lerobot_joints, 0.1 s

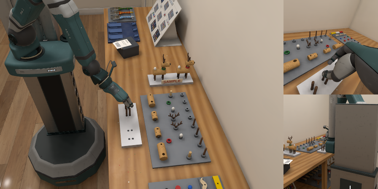R joints -56 33 128 -29 37, 328 454 926, -15 42 -89, 89 46 7, 14, tips 15 25 124, 15 64 125, 6 43 72. Torso joints 673. Base. Camera 1053 400 1707, -70 11 -71, 13 99 2
{"j1.pos": -55.9, "j2.pos": 32.9, "j3.pos": 128.3, "j4.pos": -28.9, "j5.pos": 36.9, "grip.pos": 14, "thumb_x.pos": 14.8, "thumb_y.pos": 25.3, "thumb_z.pos": 124.1, "index_x.pos": 15.0, "index_y.pos": 64.2, "index_z.pos": 125.5, "middle_x.pos": 6.1, "middle_y.pos": 43.4, "middle_z.pos": 72.4, "t1.pos": 672.9, "forward.pos": 0.0, "left.pos": 0.0, "turn_left.pos": 0.0}

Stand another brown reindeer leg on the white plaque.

{"j1.pos": -59.5, "j2.pos": 32.8, "j3.pos": 121.6, "j4.pos": -21.3, "j5.pos": 37.6, "grip.pos": 9, "thumb_x.pos": 14.7, "thumb_y.pos": 29.9, "thumb_z.pos": 124.2, "index_x.pos": 14.8, "index_y.pos": 64.7, "index_z.pos": 125.9, "middle_x.pos": 6.0, "middle_y.pos": 43.4, "middle_z.pos": 73.8, "t1.pos": 672.9, "forward.pos": -0.1, "left.pos": 0.0, "turn_left.pos": 0.0}
